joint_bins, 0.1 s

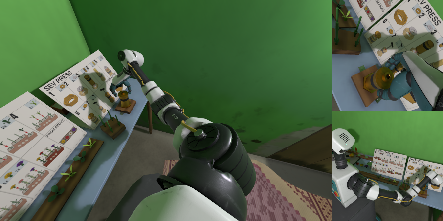R joints 49 33 68 58 -97 -55, 584 -391 123, -1 0 -100, 62 78 -1, 63, tips 15 8 125, 24 86 125, 6 86 125, -10 40 66, -21 39 60. Torso joints 305. Base. Head -56 47. Camera 76 -54 624, 33 -57 -75, -83 -56 7

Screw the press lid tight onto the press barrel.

137 126 114 126 122 110 167 128 128 128 128 128 128 128 128 128 128 128 128 128 128 128 128 128 128 128 128 128
